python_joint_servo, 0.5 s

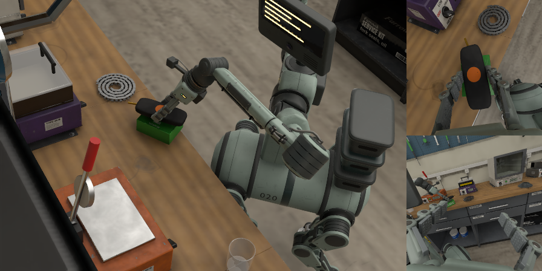R joints 8 59 83 134 -49 92 36, 262 -304 224, 72 68 -14, 58 -70 -42, 116. L joints 19 121 12 133 -65 65 37, 428 280 84, 53 -7 -85, -14 -99 0, 54. Torso joints 226. Camera 160 1458 1237, 8 -69 -72, -97 -22 10
right.servo_j([0.146, 1.026, 1.456, 2.333, -0.855, 1.598, 0.637])
right.gripper.move(0.116)
left.servo_j([0.339, 2.120, 0.216, 2.316, -1.127, 1.141, 0.650])
left.gripper.move(0.054)
torso.move(0.226)

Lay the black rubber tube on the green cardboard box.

right.servo_j([0.146, 1.026, 1.455, 2.333, -0.854, 1.598, 0.636])
left.servo_j([0.336, 2.103, 0.186, 2.351, -1.170, 1.106, 0.672])
left.gripper.move(0.072)
